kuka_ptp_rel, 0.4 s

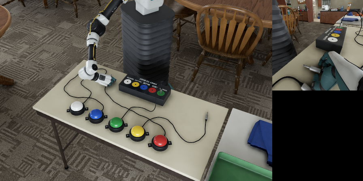R joints -1 53 55 105 -90 -70, 217 -474 -1, -40 43 -81, 73 68 1, 18, tips 17 24 106, 17 70 107, 6 44 74, -10 40 66, -21 39 59. Torso joints 387. Base. Camera 1593 -1108 1315, -62 38 -68, 53 85 0

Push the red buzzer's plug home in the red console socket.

PTP_REL {A1 0.14, A2 -0.10, A3 -0.28, A4 -0.13, A5 -0.09, A6 -0.18}
GRIP(13.2)
SET_thumb({thumb_x 0.1, thumb_y 5.2, thumb_z 0.7})
SET_index({index_x 0.0, index_y -5.0, index_z 0.1})
